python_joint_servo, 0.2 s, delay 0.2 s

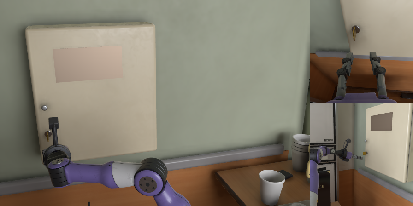R joints -20 25 75 58 11 7, 492 -54 1086, 73 -62 -27, -64 -77 3, 36. Camera -206 568 1519, 48 -82 -31, -87 -50 -1
arm.servo_j([-0.348, 0.435, 1.302, 1.020, 0.194, 0.115])
arm.gripper.move(0.036)

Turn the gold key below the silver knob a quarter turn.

arm.servo_j([-0.404, 0.529, 1.286, 1.152, 0.005, 0.206])
